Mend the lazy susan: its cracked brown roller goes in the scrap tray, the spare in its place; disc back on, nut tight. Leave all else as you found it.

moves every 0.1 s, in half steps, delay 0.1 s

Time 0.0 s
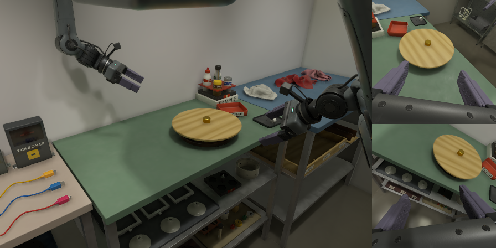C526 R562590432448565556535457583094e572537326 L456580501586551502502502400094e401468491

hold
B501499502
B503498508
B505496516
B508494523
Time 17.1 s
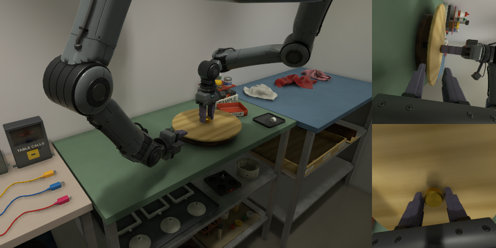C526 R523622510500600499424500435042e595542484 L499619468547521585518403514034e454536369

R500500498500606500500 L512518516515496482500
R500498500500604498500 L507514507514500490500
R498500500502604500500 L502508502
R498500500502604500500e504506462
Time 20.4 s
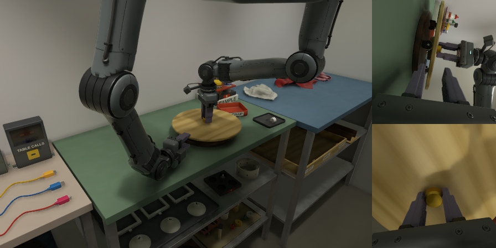C526 R523622510500600500457500590033e593547458 L502624472547504588502400504034e463543381

R500498502500394500500
R498498502500396500500e502496539
R498498502500396500500
R498498502500394500500
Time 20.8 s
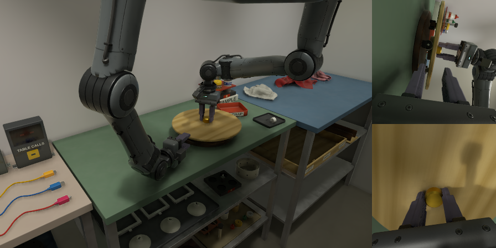C526 R523622510500600499405500530033e594547464 L502624472547504588502400504034e463543381

R498498502500394500500
R498498502500394502500e505486559
R498498502500394502500
R498498502500394502500
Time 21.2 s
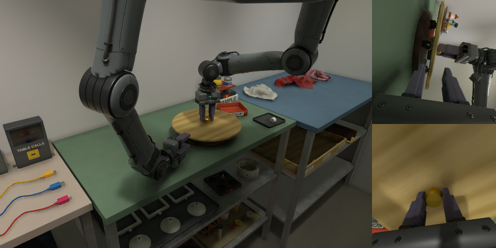C526 R523622510500600499413500451033e594545475 L502624472547504588502400504034e463542381

R498498502500396502500
R498498502500396502500
R498498502500394502500
R498498502500394502500
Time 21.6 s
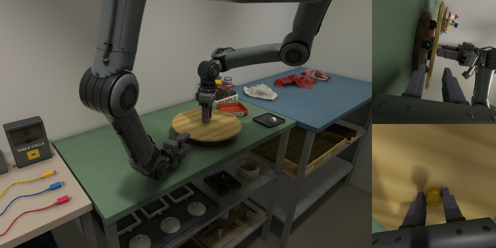C526 R523622510500600500476500403033e596540489 L502624472547504588502400504034e463542381

R498498502500394502500
R498498500500396502500
R498498500500396500500
R498498500500394500500
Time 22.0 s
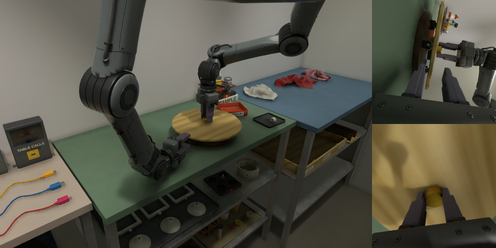C526 R523622511500600500555500416033e596534500 L502624472547504588502400504034e463542381

R498498500500394500500
R498498500500394500500
R498498500500394502500
R498498500500394502500
